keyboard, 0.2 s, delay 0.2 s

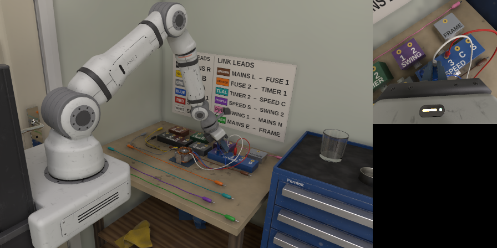R 182 550 1149, 53 82 23, 40 0 -91, 11. Base. Camera 602, 1 36 93, 100 -3 0

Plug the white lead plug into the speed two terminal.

> z12
